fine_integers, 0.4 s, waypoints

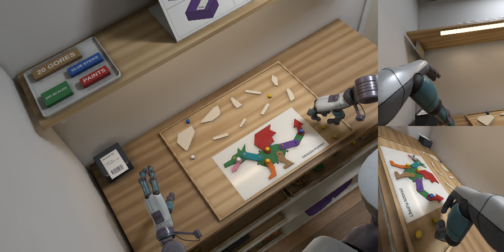R 457 -395 44, 1 0 -100, 91 42 1, 10, tips 24 37 133, 26 80 136, 9 54 92. L 660 268 171, 74 -54 -40, -52 -9 -85, 119, tips 22 14 152, 30 -130 154, 6 -130 154. Base. Camera 26 432 1402, 50 -27 -83, -65 -74 -16
45729,-39500,4353,16852,26420,108,1015,2386,3658,13309,2583,8010,13581,875,5414,9238,66029,26802,17079,-14880,18906,-15166,11900,2154,1359,15193,2991,-12964,15358,581,-13016,15447,0,0,0

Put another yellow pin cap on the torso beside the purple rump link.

45472,-38883,1286,16849,26418,95,961,2390,3712,13309,2577,7909,13527,875,5423,9199,66060,26830,17038,-14885,18907,-15168,11900,2154,1359,15193,2990,-12958,15360,581,-13010,15448,-1,1,2
